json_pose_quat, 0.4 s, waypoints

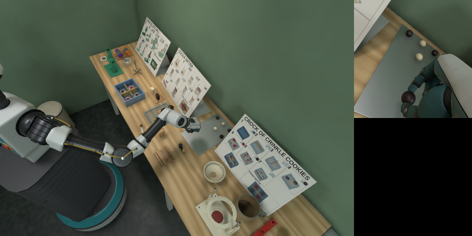R 502 -655 91, 2 -2 -100, 83 -56 3, 10, tips 15 29 125, 16 63 126, 7 44 67, -10 40 60, -21 40 54. Base. Camera -116 -880 1072, 53 28 -80, 47 -88 0
{"arm": {"position": [0.502, -0.655, 0.091], "rotation": [0.014, 0.882, 0.471, 0.003], "gripper": 0.010, "thumb": [0.015, 0.029, 0.125], "index": [0.016, 0.063, 0.126], "middle": [0.007, 0.044, 0.067], "ring": [-0.010, 0.040, 0.060], "little": [-0.021, 0.040, 0.054]}, "base": [0.000, 0.000, 0.000]}

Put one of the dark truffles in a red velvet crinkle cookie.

{"arm": {"position": [0.530, -0.551, 0.105], "rotation": [0.008, 0.820, 0.573, 0.004], "gripper": 0.000, "thumb": [0.015, 0.034, 0.123], "index": [0.015, 0.058, 0.124], "middle": [0.006, 0.044, 0.068], "ring": [-0.010, 0.041, 0.060]}, "base": [-0.001, -0.001, -0.001]}
